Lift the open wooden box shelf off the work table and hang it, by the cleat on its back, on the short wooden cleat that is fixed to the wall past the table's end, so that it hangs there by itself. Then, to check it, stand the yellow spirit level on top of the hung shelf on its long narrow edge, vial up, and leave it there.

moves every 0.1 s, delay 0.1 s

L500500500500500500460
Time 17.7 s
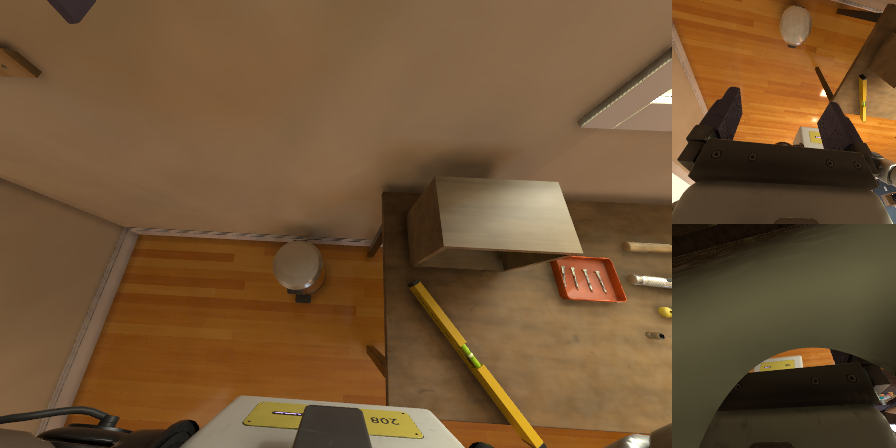C569 R541524338500600500600500495094e574500267 L430531315500600500600500494094e384505250

R501508492e513499496 L497506501502498497460
R502519479e532498488 L493514501504495493460
R504528466 L488522501506493490500
R504533460 L486526502508491487462
R504533461 L485527503509491486500
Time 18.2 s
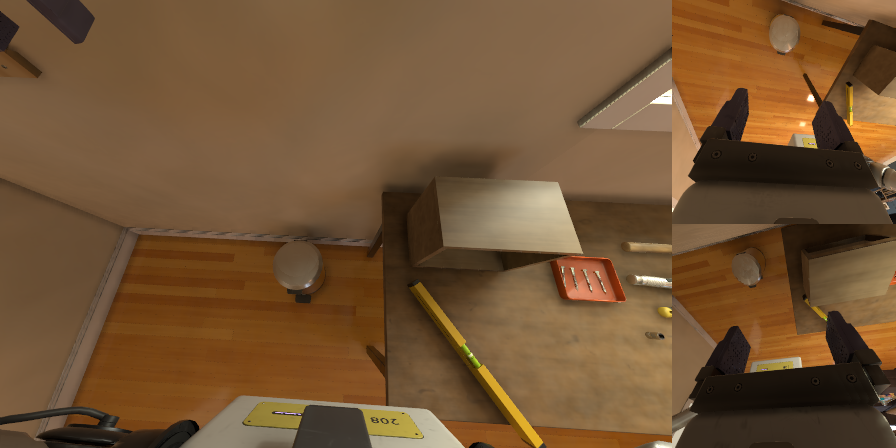C569 R542533328500600500600500494094e585499262 L426538316511599507599489502074e378510248

R503531464 L485527503509491486500
R503526470e526507490 L485527503508490486500
R502519478e520508495 L485527503508490486500
R501511488 L485526503509491487500
R500504495 L484526503509491487500
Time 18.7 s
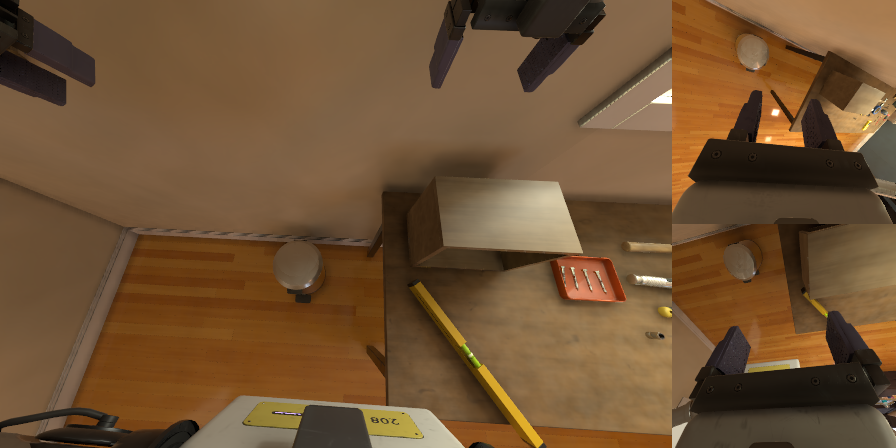C569 R544547313500600501600500495094e601501255 L418553318532591527592463515050e362527239

L484526503508491486500
L484526503508490486500
L484526503509490486500
L484526503509491486500
L483526503508491487500
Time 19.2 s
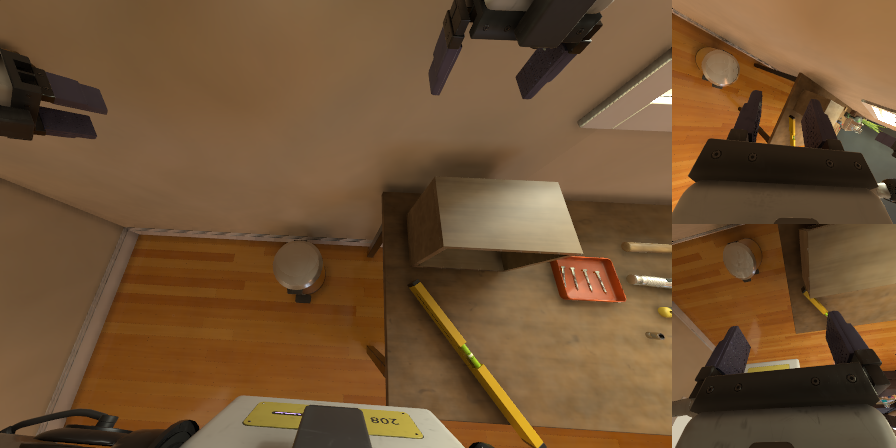C569 R544547312500600500600500494094e602501254 L410565319546576545577441522050e351550228

L483526503508491487500
L483526503509490486500
L484525503509490486500
L483526503508491487500e501538478
L482526503508491487500e503535478
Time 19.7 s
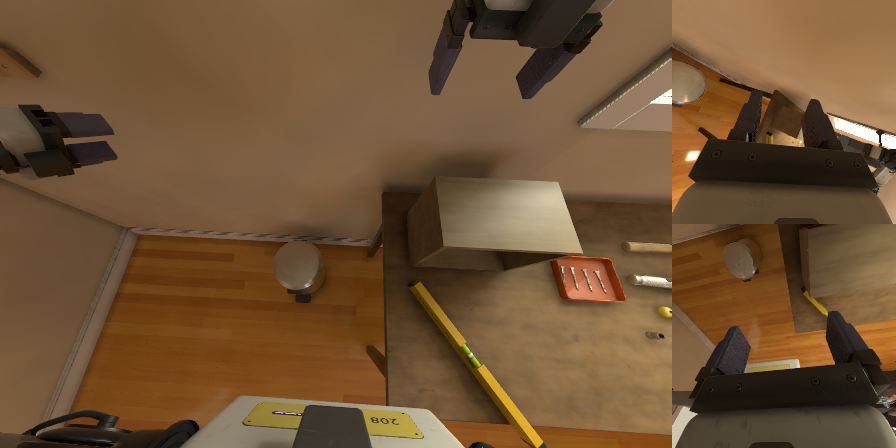C569 R544547312500600500600500495094e602501254 L401580321554553566553418522050e348574217

L482525502509490486500e505535477
L483525502509490486500e507535479
L483524502508491487500
L484521503507492488500
L487517502506493491500
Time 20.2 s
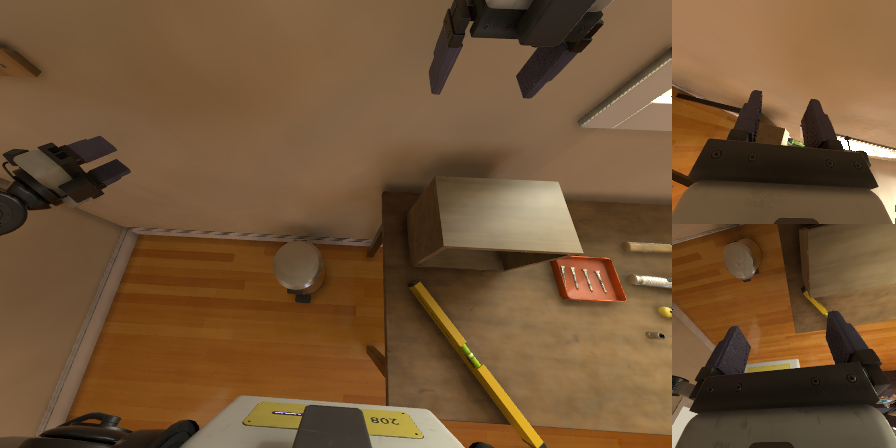C569 R544547312500600500600500495094e602501254 L391593322551528581528405515050e352592206

L491513501504495493500
L495508500502497496500
hold
L499500500
hold
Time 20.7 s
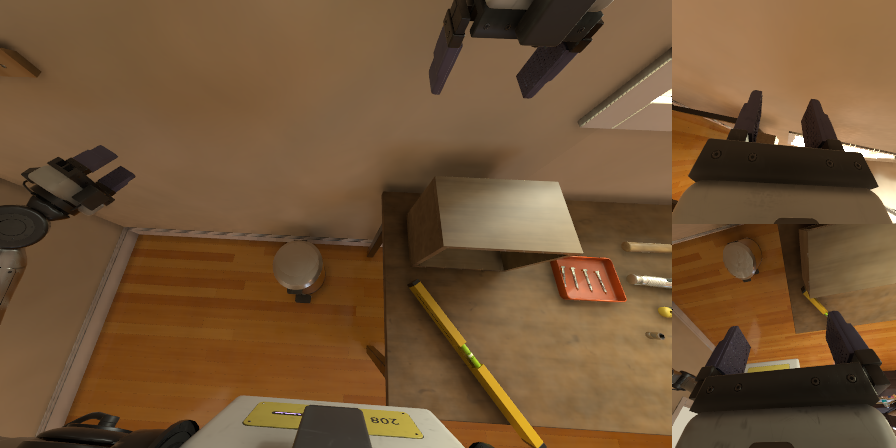C569 R544547312500600500600500495094e602501254 L388598322548520586519403512050e355602203

hold
B500499500
B500495501
B500490502
B500485503
B500481504
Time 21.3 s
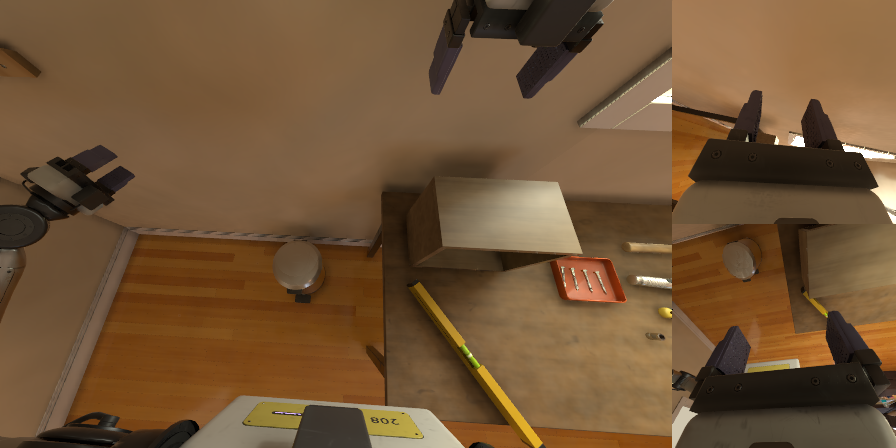C569 R544547312500600500600500495094e602501254 L388598322548520586519403512050e355602203

R501500500 B500476505
B500471506
B500466507
B500462508
B499458509
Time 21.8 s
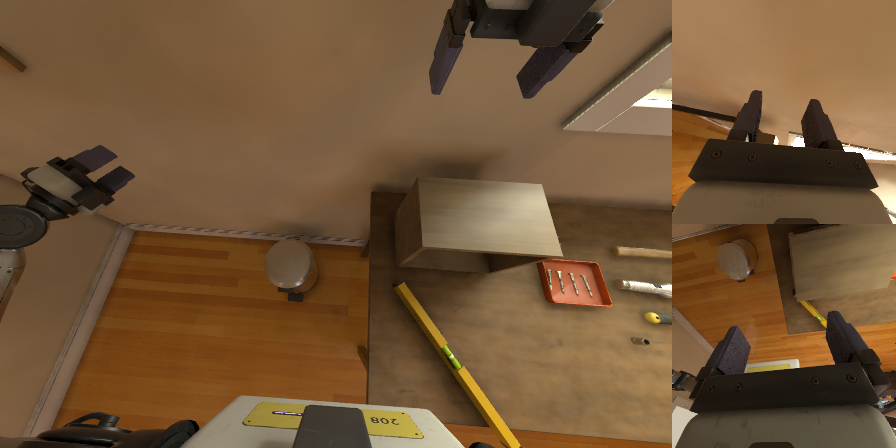C569 R544547312500600500600500495094e602501254 L388598322548520586519403512050e355602203

B499454509
B499450510
B498447511
B497443512
B497440512
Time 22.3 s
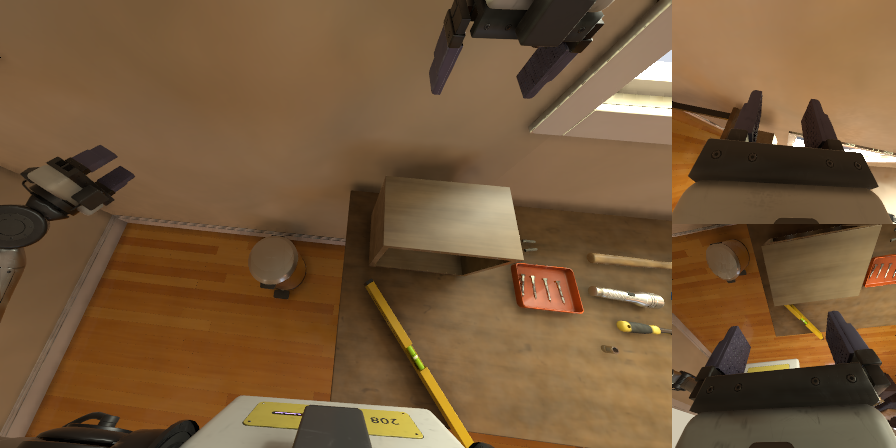C569 R544547312500600500600500495094e602501254 L388598322548520586519403512050e355602203

B496436513
B495434513
B495432514
B494430514
B492428515
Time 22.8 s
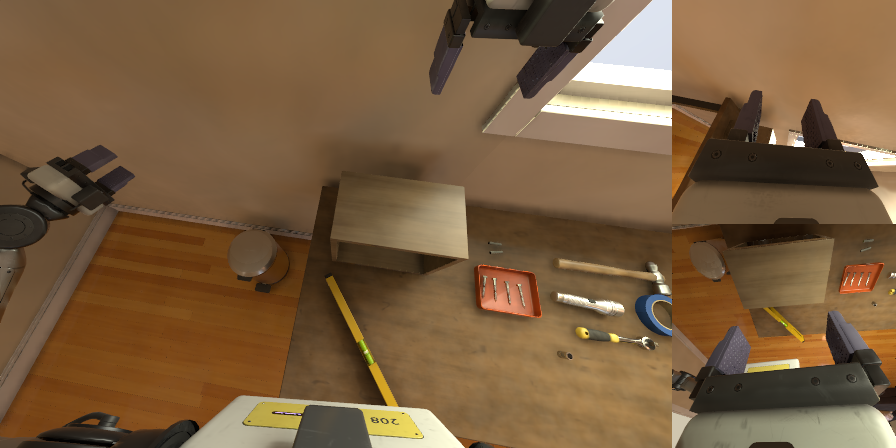C569 R544547312500600500600500495094e605501254 L388598322548520586519403512050e358602202

B492427515
B491426515
L500500502501500500500 B490424515
B489424515
B488425516
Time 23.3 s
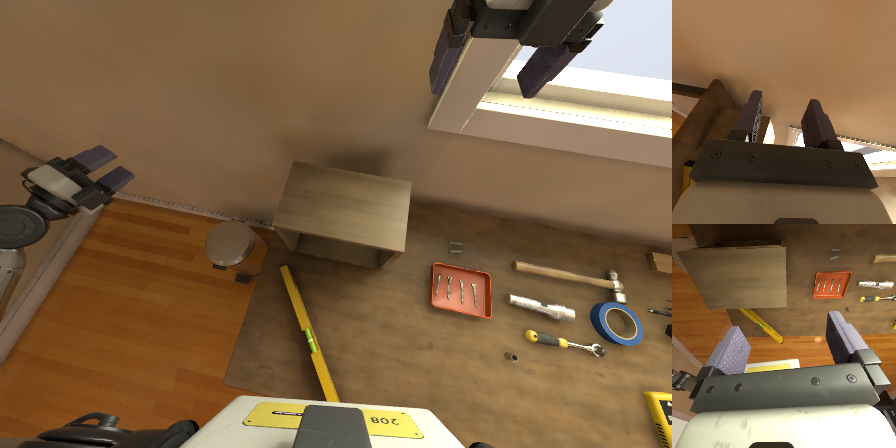C569 R544547312500600500600500495094e602501254 L388598322548519586519403511050e355602203

B487425516
L499499500 B486425516
B486426515
B485428515
B484430514
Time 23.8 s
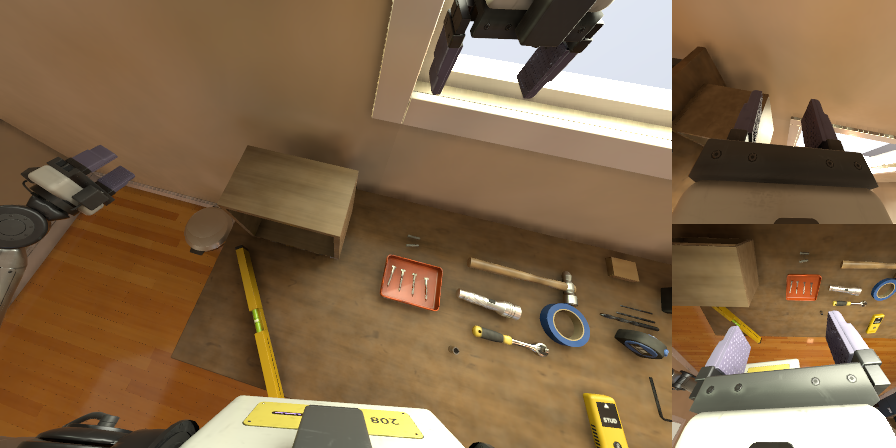C569 R544547312500600500600500495094e602501254 L388598322548519586519402511050e355602203

B485431514
B485433514
B483436514
B483439513
B484441512
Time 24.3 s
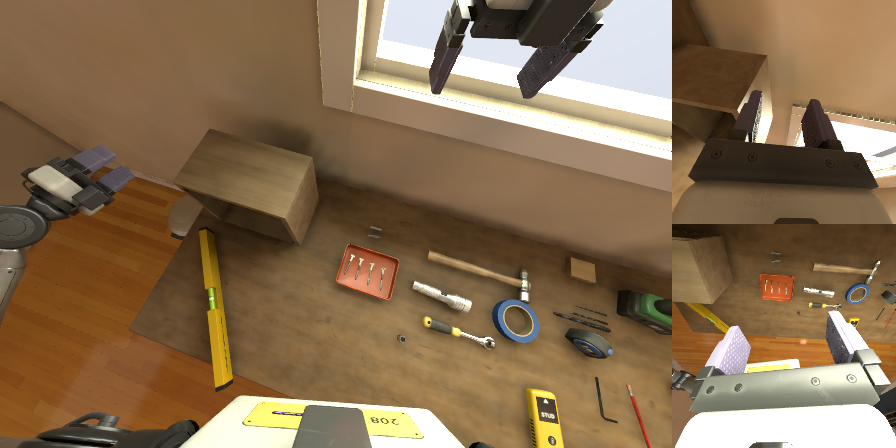C569 R544547312500600500600500495094e602501254 L388598323548519586519402511050e355602203

B485445511
B485448511
B485452511
B486456510
B487460508
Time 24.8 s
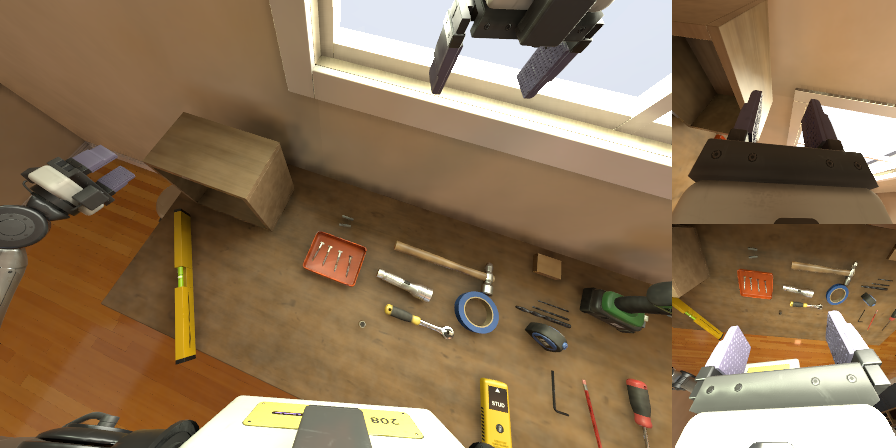C569 R544547312500600500600500495094e602501254 L388598322548519586519402511050e355602203

B488464507
B490468507
B491473506
B492477505
B494481504
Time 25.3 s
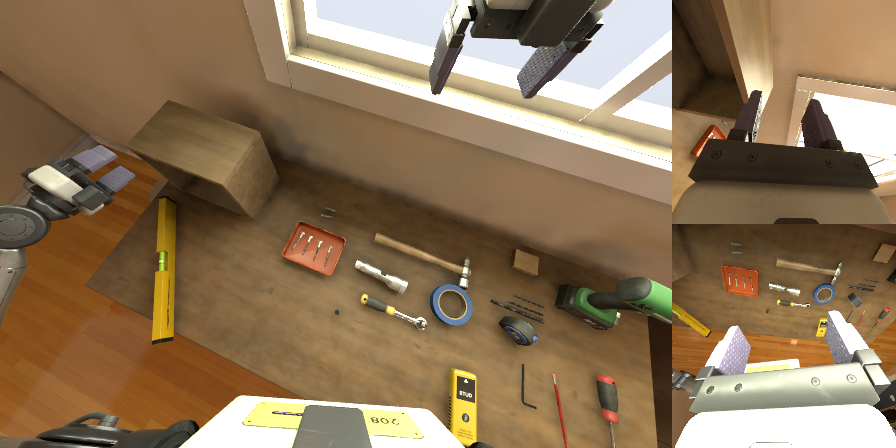C569 R544547312500600500600500495094e602501254 L388598322548519586519402511050e355602203

B495486503
B496491502
B498495501
hold
hold
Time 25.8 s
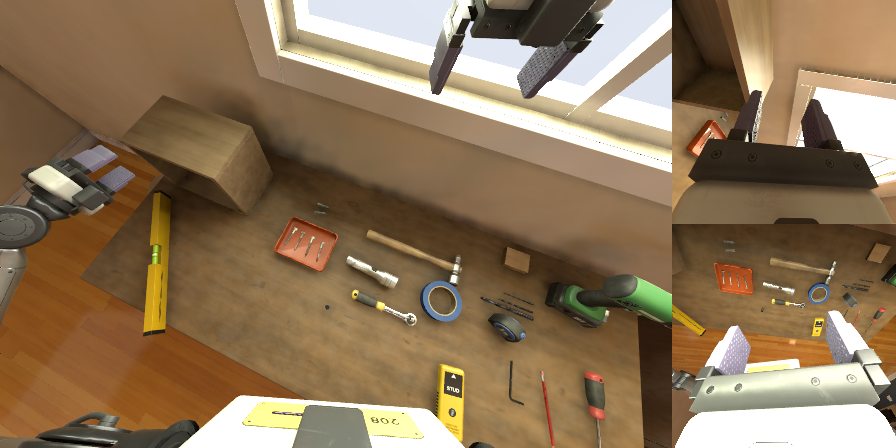C569 R544547312500600500600500495094e602501254 L388598322548519586519402511050e355602203

hold
hold
hold
L500503500501500499500
L497516500503497495500
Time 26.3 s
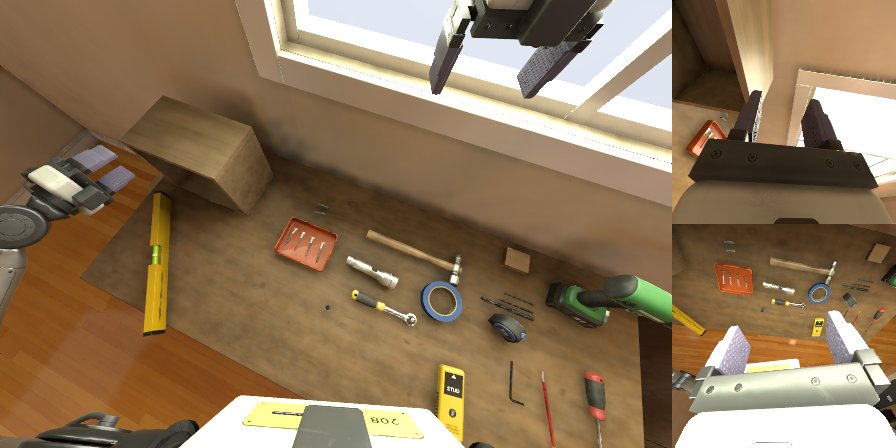C569 R544547312500600500600500495094e602501254 L388598322548519586519402511050e355602203

L495531500506494491500
L498542506507493489500
L502543516507494490500
L508534528505496493500
L512523533503498496500
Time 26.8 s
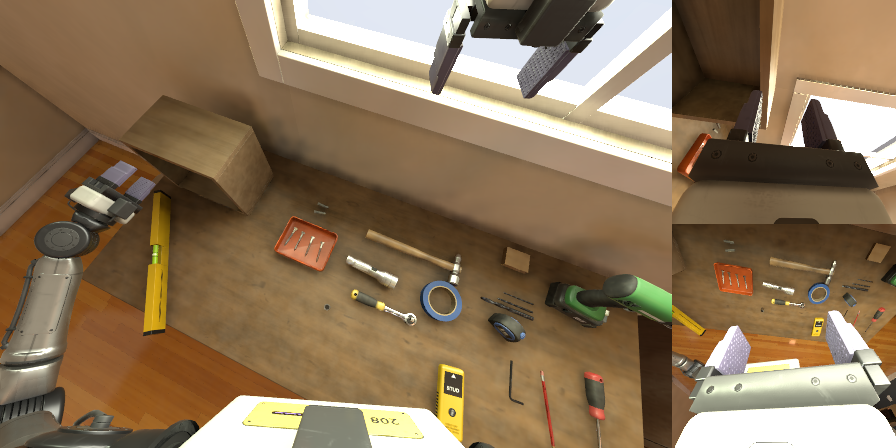C569 R544547312500600500600500495094e602501254 L387612324542506590506400504050e368624203

L511513529
L508508520500499500500
L504504510
hold
hold
